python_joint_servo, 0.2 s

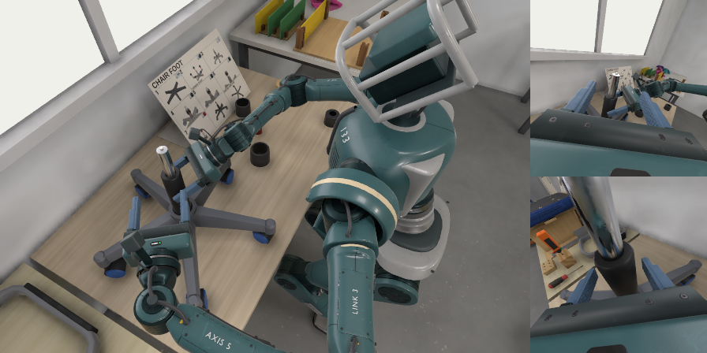R joints 74 -4 -80 87 30 -47 -133, 482 265 263, 52 75 -41, 82 -57 0, 79. L joints 74 113 -72 111 4 53 -88, 381 384 419, 62 -79 -3, -79 -62 0, 78. Torso joints 230. Base. Camera 39 607 955, 28 -54 -79, -89 -46 0
right.servo_j([1.287, -0.072, -1.395, 1.520, 0.530, -0.817, -2.319])
right.gripper.move(0.079)
left.servo_j([1.294, 1.969, -1.259, 1.933, 0.070, 0.925, -1.532])
left.gripper.move(0.078)
torso.move(0.230)
base.move(0.000, 0.000, 0.000)

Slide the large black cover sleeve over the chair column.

right.servo_j([1.288, -0.046, -1.391, 1.568, 0.528, -0.840, -2.308])
